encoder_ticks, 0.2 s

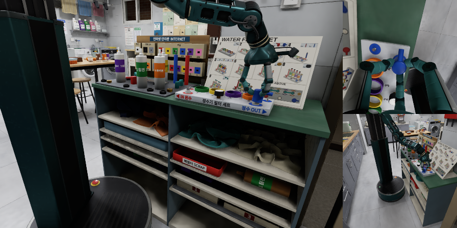R joints 0 38 44 30 -47 124, 645 29 837, 12 -6 -99, -77 -64 -6, 25, tips 0 -22 151, 17 10 151, -19 11 149. Torso joints 745. Base. Camera 384 -621 983, -6 94 -35, 100 7 2
2051,2477,2548,2389,1511,3459,25,0,-22,151,17,10,151,-19,11,149,745,0,0,2048

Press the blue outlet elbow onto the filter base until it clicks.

2049,2500,2439,2420,1570,3410,23,0,10,132,-23,-13,117,21,-11,118,744,0,0,2048
